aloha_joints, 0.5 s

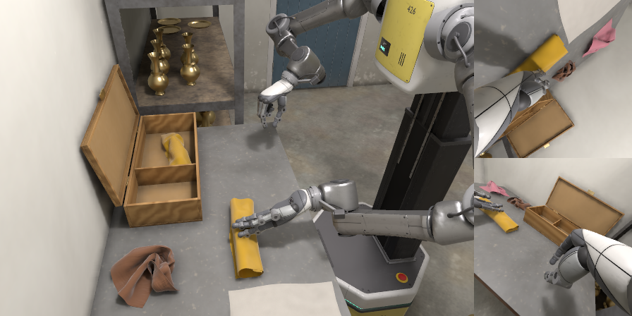R joints 49 45 -86 135 4 -79 97, 481 -29 132, 9 19 -98, 97 21 13, 8, tips 16 33 134, 16 68 136, 7 47 80, -11 43 71. L joints 17 62 -66 101 -63 -54 -53, 599 345 148, 85 -3 52, -52 -3 85, 31, tips 30 -105 101, 29 -153 107, 6 -150 124, -19 -155 107. Torso joints 789. Base. Camera 709 925 742, -9 -78 -61, -99 12 0
[0.304, 1.078, -1.152, 1.759, -1.106, -0.945, -0.930, 0.30, 0.030, -0.105, 0.101, 0.029, -0.153, 0.107, 0.006, -0.150, 0.124, -0.019, -0.155, 0.107, 0.856, 0.778, -1.501, 2.355, 0.072, -1.380, 1.701, 0.08, 0.016, 0.033, 0.134, 0.016, 0.068, 0.136, 0.007, 0.047, 0.080, -0.011, 0.043, 0.071, 0.789, 0.000, 0.000, 0.000]

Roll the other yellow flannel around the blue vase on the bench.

[0.354, 1.055, -1.164, 1.698, -1.080, -0.911, -0.924, 0.31, 0.030, -0.105, 0.101, 0.029, -0.155, 0.104, 0.005, -0.150, 0.124, -0.019, -0.157, 0.105, 0.857, 0.778, -1.500, 2.355, 0.073, -1.381, 1.700, 0.08, 0.016, 0.033, 0.134, 0.016, 0.068, 0.136, 0.007, 0.047, 0.080, -0.011, 0.043, 0.071, 0.789, 0.000, 0.000, 0.000]
